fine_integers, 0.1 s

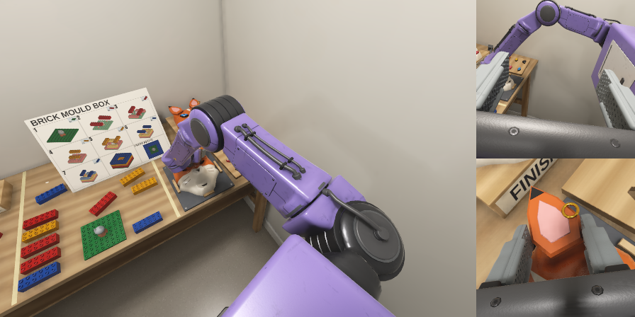R 668 -357 65, 46 -63 -63, -81 -59 0, 53. L 331 259 508, 0 -100 -7, -100 0 -1, 94. Base. Head -45 48. Camera 106 -55 701, 48 -47 -74, -70 -71 0
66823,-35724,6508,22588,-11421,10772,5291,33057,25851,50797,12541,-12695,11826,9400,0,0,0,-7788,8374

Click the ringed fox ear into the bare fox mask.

66816,-35725,6478,22561,-11441,10783,6791,33022,25883,50784,12537,-12696,11830,9400,0,0,3,-7782,8368
